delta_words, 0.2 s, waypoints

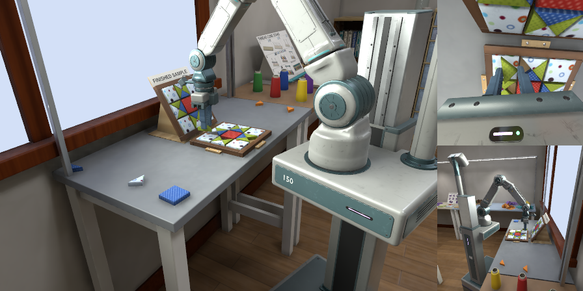R -60 394 1056, 0 100 -1, 42 1 91, 27. Base. Camera 1300, -2 41 91, 100 4 0

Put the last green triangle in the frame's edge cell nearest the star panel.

R right 24 down 8 away 21 cw 8 close 27 B500500500
